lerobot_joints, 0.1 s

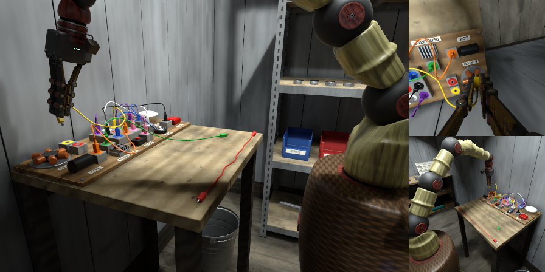R joints -18 39 -1 70 6 58 23, 777 269 165, 21 16 -96, 12 97 19, 11. Torso joints 86. Base. Camera 191 737 310, 37 -87 -31, -92 -39 0
{"j1.pos": -17.9, "j2.pos": 39.1, "j3.pos": -1.4, "j4.pos": 69.6, "j5.pos": 6.3, "j6.pos": 58.1, "j7.pos": 23.3, "grip.pos": 8, "t1.pos": 85.9, "forward.pos": 0.0, "left.pos": 0.0, "turn_left.pos": 0.0}

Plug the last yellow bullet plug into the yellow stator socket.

{"j1.pos": -19.3, "j2.pos": 41.6, "j3.pos": -1.5, "j4.pos": 66.0, "j5.pos": -0.4, "j6.pos": 51.8, "j7.pos": 26.0, "grip.pos": 0, "t1.pos": 85.9, "forward.pos": -0.1, "left.pos": 0.0, "turn_left.pos": 0.0}
